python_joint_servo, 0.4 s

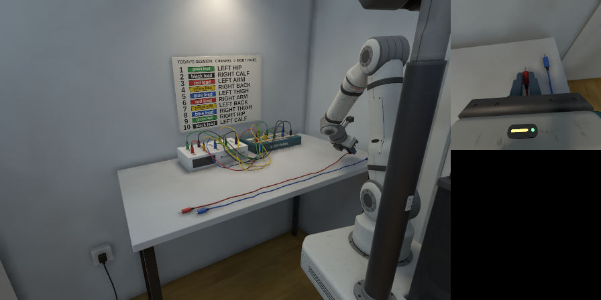R joints 12 12 128 -75 45 -55, 477 -243 38, 17 -74 -66, -98 -21 -1, 13. Torso joints 270. Base. Camera -399 573 427, 92 -22 -32, -24 -97 -4
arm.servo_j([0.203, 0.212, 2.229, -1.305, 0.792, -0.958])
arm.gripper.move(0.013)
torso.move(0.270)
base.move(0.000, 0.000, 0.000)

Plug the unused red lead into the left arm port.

arm.servo_j([0.106, 0.202, 1.982, -0.875, 0.908, -1.118])
arm.gripper.move(0.000)
base.move(0.000, 0.000, -0.001)
